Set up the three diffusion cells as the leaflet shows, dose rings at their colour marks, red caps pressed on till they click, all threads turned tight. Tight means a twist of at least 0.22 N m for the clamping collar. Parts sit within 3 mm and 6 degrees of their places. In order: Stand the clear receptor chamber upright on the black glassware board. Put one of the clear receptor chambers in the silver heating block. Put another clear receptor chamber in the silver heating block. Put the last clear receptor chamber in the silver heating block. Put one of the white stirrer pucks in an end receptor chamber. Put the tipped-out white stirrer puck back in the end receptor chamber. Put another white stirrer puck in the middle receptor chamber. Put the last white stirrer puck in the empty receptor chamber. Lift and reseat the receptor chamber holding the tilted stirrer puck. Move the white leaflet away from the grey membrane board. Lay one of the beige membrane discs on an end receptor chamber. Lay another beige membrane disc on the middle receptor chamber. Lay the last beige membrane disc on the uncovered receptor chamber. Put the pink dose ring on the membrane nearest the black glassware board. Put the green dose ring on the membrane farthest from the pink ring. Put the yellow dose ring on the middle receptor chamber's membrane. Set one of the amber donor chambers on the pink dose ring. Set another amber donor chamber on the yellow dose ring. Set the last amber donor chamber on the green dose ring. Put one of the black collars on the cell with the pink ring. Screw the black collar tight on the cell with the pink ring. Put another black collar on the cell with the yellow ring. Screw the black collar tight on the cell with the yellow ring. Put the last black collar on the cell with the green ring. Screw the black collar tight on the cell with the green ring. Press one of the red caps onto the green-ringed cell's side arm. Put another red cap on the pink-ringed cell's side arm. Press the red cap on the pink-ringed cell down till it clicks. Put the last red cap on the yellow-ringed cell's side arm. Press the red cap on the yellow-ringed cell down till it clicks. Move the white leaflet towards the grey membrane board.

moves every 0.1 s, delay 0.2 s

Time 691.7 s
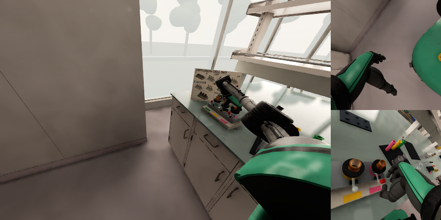C533 R614591396500600500595500469012t518528606i517567608m506543574r490540565l479539560e585546318 L424727204493598481546486412096t515512623i521394624m504394625r487393622l472396602e462601164 E468528

R515474502507500498500
R530477505511501497500
R537489511514501496500
R534507515516502495500
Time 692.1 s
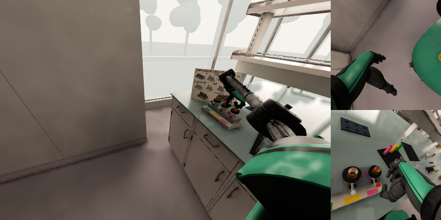C533 R619581397502600507595500469012t518528606i517567608m506543575r490540566l479539560e589543316 L424727204493598481546486412096t515512623i521394624m504394625r487393622l472396602e462601164 E468528

R524517516515502495500
R513515512512501496500
R505509507508500497500
hold
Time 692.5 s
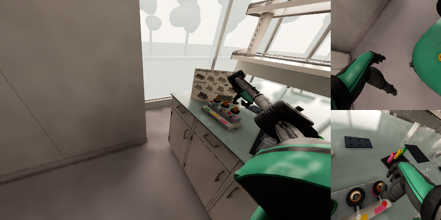C533 R630583402509597525594500467012t518528606i517567608m506543575r490540566l479539560e592544314 L424727204493598481546486412096t515512623i521394624m504394625r487393622l472396602e462601164 E468528

hold
hold
hold
B498498496
